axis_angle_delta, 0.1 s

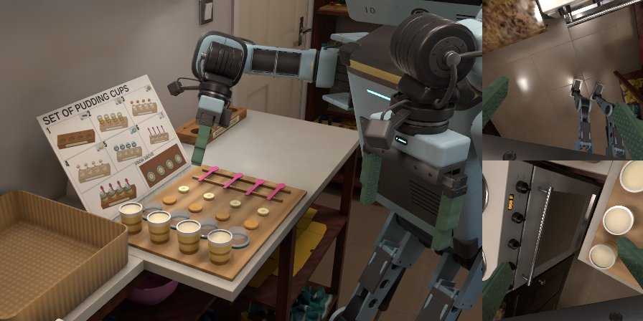R 551 -131 1106, 44 30 -85, -38 -80 -47, 110. L 507 362 1224, 0 0 -100, 0 -100 0, 110. Base. Camera 970 736 1560, -47 -77 -43, -86 51 2

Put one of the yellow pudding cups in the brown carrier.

right position: -0.7 0.6 -3.2; rotation: -0.17 0.77 -0.62 14.5
left position: 0.0 0.0 0.0
base: 0.0 0.0 0.0
